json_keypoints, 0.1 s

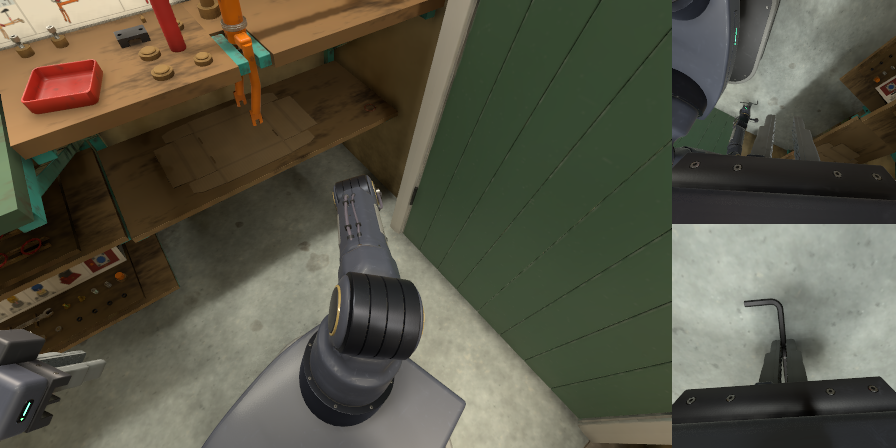R 262 -537 13, 7 2 -100, 26 -97 0, 6. L 298 78 695, 11 -32 -94, 95 32 0, 20. Base. Camera 15 -56 1112, 34 -43 -84, -78 -62 0
{"right": {"points": [253.4, -539.1, 132.5, 258.5, -524.7, 12.8, 265.0, -549.5, 12.8]}, "left": {"points": [285.1, 117.1, 808.0, 317.5, 84.9, 695.2, 279.3, 71.8, 695.2]}, "base": [0.0, 0.0, 0.000]}

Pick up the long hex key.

{"right": {"points": [253.2, -539.0, 137.0, 259.2, -527.5, 17.3, 264.3, -546.8, 17.3]}, "left": {"points": [285.1, 117.0, 807.9, 317.5, 84.7, 695.2, 279.3, 71.6, 695.2]}, "base": [-0.2, 0.2, 0.000]}
